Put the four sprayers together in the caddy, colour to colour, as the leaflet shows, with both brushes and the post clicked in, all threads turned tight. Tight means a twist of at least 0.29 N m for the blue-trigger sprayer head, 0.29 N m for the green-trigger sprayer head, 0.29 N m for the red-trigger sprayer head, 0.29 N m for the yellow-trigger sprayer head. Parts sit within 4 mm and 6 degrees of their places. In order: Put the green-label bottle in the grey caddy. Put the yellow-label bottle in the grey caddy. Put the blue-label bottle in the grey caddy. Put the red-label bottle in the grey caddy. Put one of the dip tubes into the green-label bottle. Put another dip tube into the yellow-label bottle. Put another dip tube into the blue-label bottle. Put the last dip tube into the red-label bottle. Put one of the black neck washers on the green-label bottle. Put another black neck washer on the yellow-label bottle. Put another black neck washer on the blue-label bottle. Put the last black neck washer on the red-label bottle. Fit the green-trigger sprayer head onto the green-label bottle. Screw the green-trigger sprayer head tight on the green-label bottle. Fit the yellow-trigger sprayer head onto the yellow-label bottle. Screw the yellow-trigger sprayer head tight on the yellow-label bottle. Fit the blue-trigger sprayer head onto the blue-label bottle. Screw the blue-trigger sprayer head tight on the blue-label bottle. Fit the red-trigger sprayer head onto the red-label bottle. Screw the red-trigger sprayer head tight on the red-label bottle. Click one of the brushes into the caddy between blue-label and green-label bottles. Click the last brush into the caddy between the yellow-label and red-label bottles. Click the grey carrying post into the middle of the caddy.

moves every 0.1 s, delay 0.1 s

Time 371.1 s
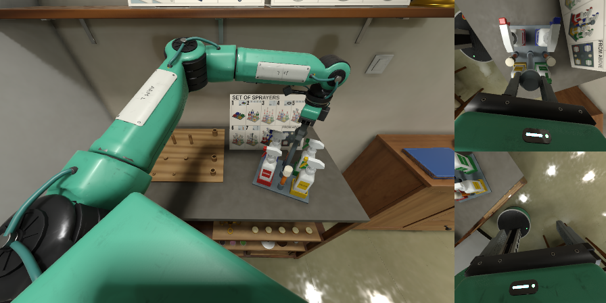C546 R627553271500600500587500451110e628494178 L568592358500600500556500583042e475531356 E529546

hold
hold
hold
hold
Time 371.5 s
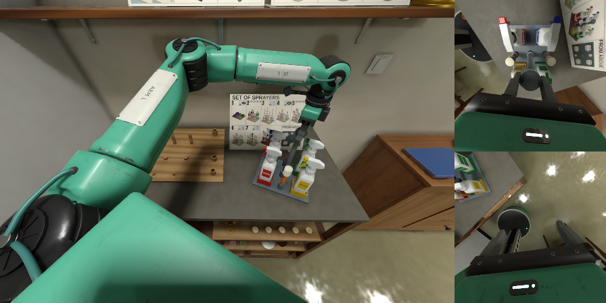C546 R627553271500600500587500451110e628494178 L568592358500600500556500583042e475531356 E529546

hold
hold
L497499500
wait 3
L500502499
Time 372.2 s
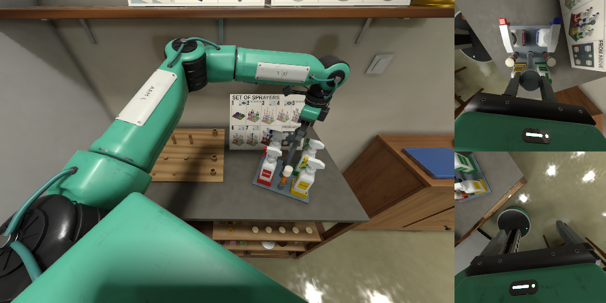C546 R627553271500600500587500451110e628494178 L567592358500600500557500583042e475531356 E529546

L501506499
L501510499
L500510499
L499506499
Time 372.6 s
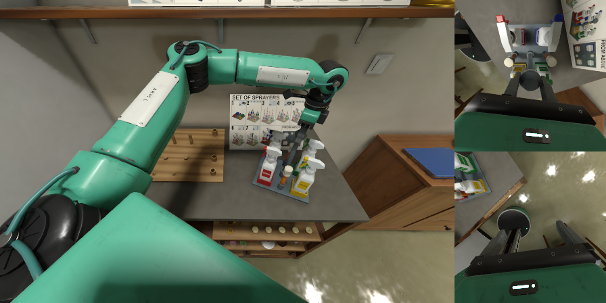C546 R627553271500600500587500451110e628494178 L568595358500600500556500583042e475532356 E529546

hold
hold
L498510500
L498520500
